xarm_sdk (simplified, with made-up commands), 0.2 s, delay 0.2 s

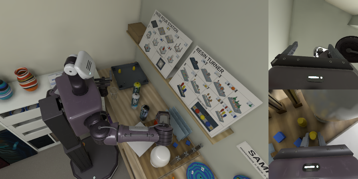R 460 -348 31, -14 -40 -91, -95 32 0, 28. L 231 184 429, 0 0 100, -95 32 0, 110. Base. Camera 10 -527 1174, 37 51 -78, 87 -49 9
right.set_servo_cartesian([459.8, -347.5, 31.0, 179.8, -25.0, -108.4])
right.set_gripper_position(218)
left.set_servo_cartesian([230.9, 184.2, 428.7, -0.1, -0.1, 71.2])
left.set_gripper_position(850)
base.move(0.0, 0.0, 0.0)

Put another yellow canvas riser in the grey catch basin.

right.set_servo_cartesian([460.1, -328.9, 79.9, 179.8, -24.9, -103.6])
right.set_gripper_position(2)
left.set_servo_cartesian([230.6, 184.2, 428.8, -0.1, -0.1, 71.2])
base.move(0.0, 0.1, 0.0)
